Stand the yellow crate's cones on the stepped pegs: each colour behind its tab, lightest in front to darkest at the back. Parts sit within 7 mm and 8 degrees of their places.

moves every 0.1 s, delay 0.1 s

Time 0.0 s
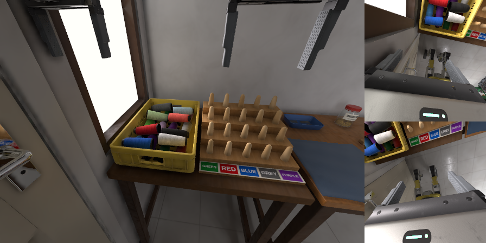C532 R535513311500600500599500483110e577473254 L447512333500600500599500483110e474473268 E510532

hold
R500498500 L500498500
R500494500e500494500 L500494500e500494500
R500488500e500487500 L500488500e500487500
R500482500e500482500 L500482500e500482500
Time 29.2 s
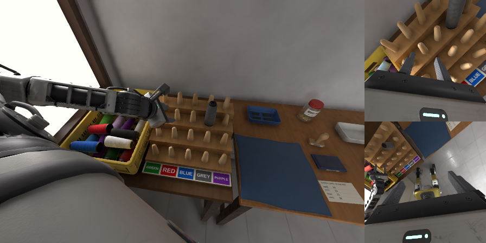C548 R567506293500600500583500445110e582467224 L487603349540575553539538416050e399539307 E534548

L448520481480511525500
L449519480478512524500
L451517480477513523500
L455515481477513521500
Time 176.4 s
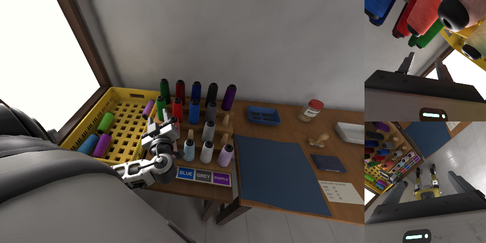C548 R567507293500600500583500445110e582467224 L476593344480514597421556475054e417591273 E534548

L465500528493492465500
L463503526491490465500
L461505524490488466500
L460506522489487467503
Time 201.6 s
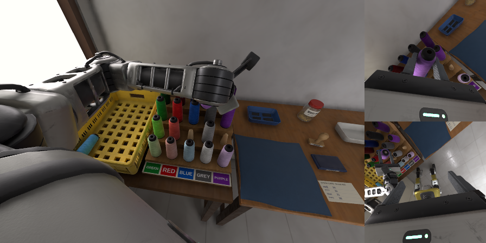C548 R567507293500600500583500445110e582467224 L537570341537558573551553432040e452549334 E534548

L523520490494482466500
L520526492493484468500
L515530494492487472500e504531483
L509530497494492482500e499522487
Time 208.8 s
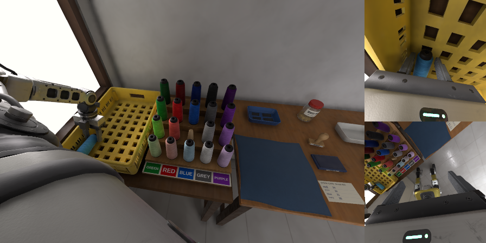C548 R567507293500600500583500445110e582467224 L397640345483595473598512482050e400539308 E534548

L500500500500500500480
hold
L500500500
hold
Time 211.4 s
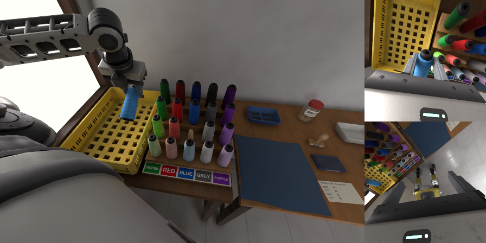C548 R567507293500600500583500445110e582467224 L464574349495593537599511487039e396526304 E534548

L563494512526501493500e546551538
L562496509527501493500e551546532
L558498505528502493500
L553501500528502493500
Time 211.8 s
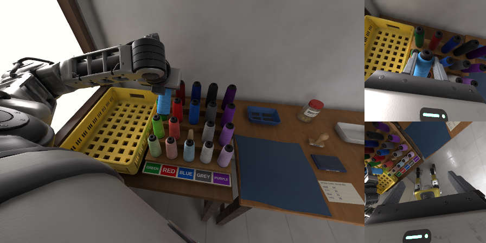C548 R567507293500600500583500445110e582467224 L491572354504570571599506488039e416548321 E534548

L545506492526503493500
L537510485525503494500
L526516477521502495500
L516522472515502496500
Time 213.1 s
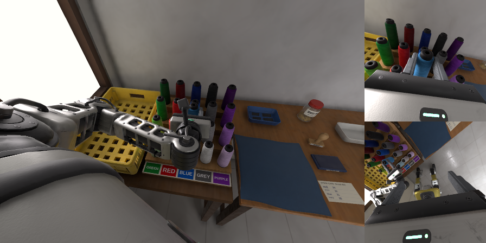C548 R567507293500600500583500445110e582467224 L512587342515528595599500485039e438573320 E534548

L500526500
L500529500499500500500
L500527499
L499522499e501504497
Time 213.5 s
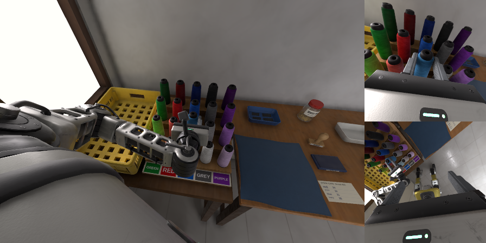C548 R567507293500600500583500445110e582467224 L512599342514528595599500485039e437576317 E534548

L500517500
L500511501500500500513
L500506500
hold
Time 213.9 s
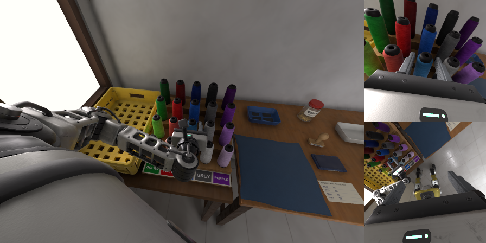C548 R567506293500600500583500445110e582467224 L512605342515528595599500485052e438577316 E534548

hold
hold
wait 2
L500488499
L501476497500500500503
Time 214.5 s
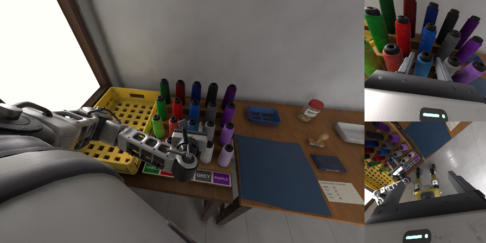C548 R567506293500600500583500445110e582467224 L512605342515528595599500485052e438578315 E534548

L503466493
L505460487500499500538e510505499
L507460479e517513494
L510464472500500500526e523526481
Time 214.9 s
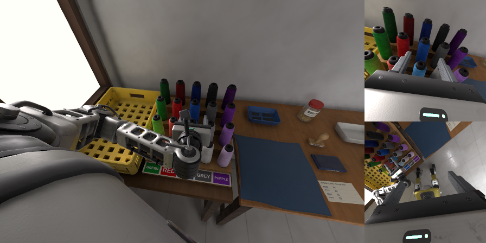C548 R567507293500600500583500445110e582467224 L513591338514529595599500485084e440577316 E534548

L512470470e526539464
L511477470e527541454
L508484475e523530460
L506490481e517518471
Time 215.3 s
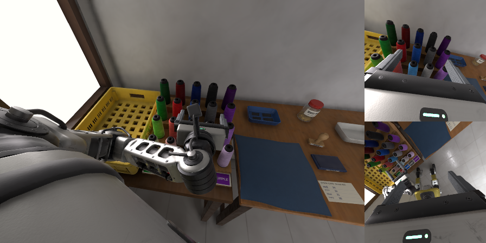C548 R567507293500600500583500445110e582467224 L518578326515529595599500485110e451592303 E534548

L504496490e509509485
L501499497
hold
hold
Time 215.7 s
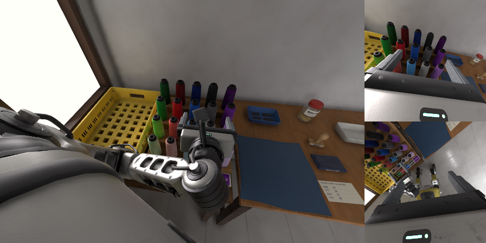C548 R567507293500600500583500445110e582467224 L519575320514529595599500485110e456596295 E534548

hold
hold
L501501500
L501501499
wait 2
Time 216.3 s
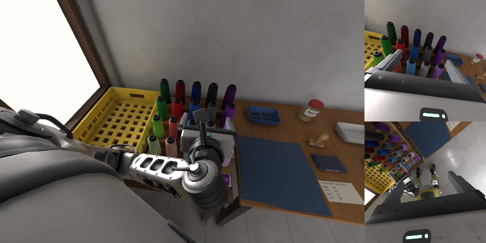C548 R567506293500600500583500445110e582467224 L520575320514529595599500485110e456597295 E534548

hold
hold
hold
hold
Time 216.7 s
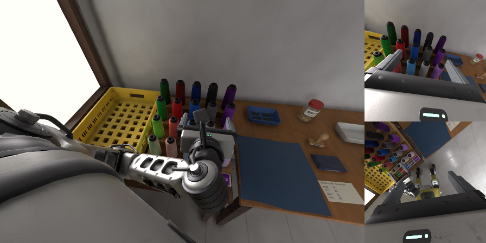C548 R567506293500600500583500445110e582467224 L520575320514529595599500485110e456597295 E534548

hold
hold
hold
hold
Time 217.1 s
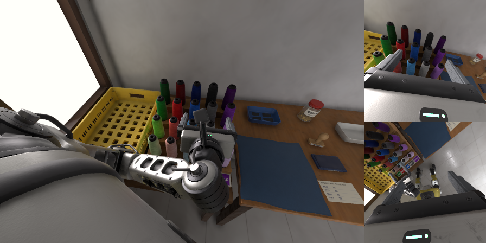C548 R567507293500600500583500445110e582467224 L520575320514529595599500485110e456597295 E534548

done
